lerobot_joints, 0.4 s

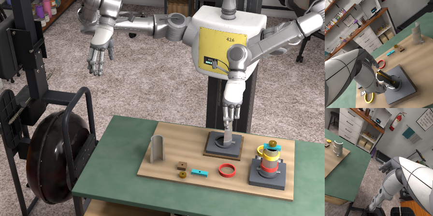R joints 75 75 -28 96 -102 99 -146, 594 -320 1121, 0 0 -100, 100 0 0, 104, tips 9 -10 133, 25 112 135, 7 113 135, -11 113 131. L joints 134 65 -124 131 75 -59 104, 596 175 1005, 0 0 -100, -98 -20 0, 38, tips 13 -14 134, 16 -88 135, 7 -47 79, -11 -44 70. Torso joints 570. Base. Camera 1946 521 2029, -75 -33 -58, -40 92 -1
{"right_j1.pos": 74.7, "right_j2.pos": 74.8, "right_j3.pos": -27.9, "right_j4.pos": 96.0, "right_j5.pos": -101.8, "right_j6.pos": 99.4, "right_j7.pos": -146.4, "right_grip.pos": 100, "right_thumb_x.pos": 8.8, "right_thumb_y.pos": -10.0, "right_thumb_z.pos": 133.1, "right_index_x.pos": 24.9, "right_index_y.pos": 112.3, "right_index_z.pos": 134.9, "right_middle_x.pos": 6.5, "right_middle_y.pos": 112.7, "right_middle_z.pos": 135.3, "right_ring_x.pos": -11.4, "right_ring_y.pos": 113.1, "right_ring_z.pos": 131.3, "left_j1.pos": 133.5, "left_j2.pos": 64.8, "left_j3.pos": -124.2, "left_j4.pos": 130.7, "left_j5.pos": 74.8, "left_j6.pos": -58.5, "left_j7.pos": 104.4, "left_grip.pos": 36, "left_thumb_x.pos": 12.5, "left_thumb_y.pos": -13.7, "left_thumb_z.pos": 134.1, "left_index_x.pos": 15.9, "left_index_y.pos": -87.7, "left_index_z.pos": 135.1, "left_middle_x.pos": 6.8, "left_middle_y.pos": -47.5, "left_middle_z.pos": 79.2, "left_ring_x.pos": -10.7, "left_ring_y.pos": -43.7, "left_ring_z.pos": 70.4, "t1.pos": 569.6, "forward.pos": 0.0, "left.pos": 0.0, "turn_left.pos": 0.0}

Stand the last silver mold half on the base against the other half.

{"right_j1.pos": 74.7, "right_j2.pos": 74.8, "right_j3.pos": -27.9, "right_j4.pos": 95.9, "right_j5.pos": -101.9, "right_j6.pos": 99.3, "right_j7.pos": -146.4, "right_grip.pos": 100, "right_thumb_x.pos": 8.8, "right_thumb_y.pos": -9.9, "right_thumb_z.pos": 133.1, "right_index_x.pos": 24.9, "right_index_y.pos": 112.2, "right_index_z.pos": 134.9, "right_middle_x.pos": 6.5, "right_middle_y.pos": 112.7, "right_middle_z.pos": 135.4, "right_ring_x.pos": -11.4, "right_ring_y.pos": 113.0, "right_ring_z.pos": 131.4, "left_j1.pos": 134.3, "left_j2.pos": 61.0, "left_j3.pos": -121.0, "left_j4.pos": 122.2, "left_j5.pos": 82.1, "left_j6.pos": -52.7, "left_j7.pos": 89.5, "left_grip.pos": 39, "left_thumb_x.pos": 12.5, "left_thumb_y.pos": -11.8, "left_thumb_z.pos": 134.1, "left_index_x.pos": 16.9, "left_index_y.pos": -89.7, "left_index_z.pos": 135.1, "left_middle_x.pos": 6.8, "left_middle_y.pos": -47.6, "left_middle_z.pos": 79.6, "left_ring_x.pos": -10.7, "left_ring_y.pos": -43.9, "left_ring_z.pos": 70.9, "t1.pos": 569.7, "forward.pos": 0.0, "left.pos": 0.0, "turn_left.pos": 0.0}
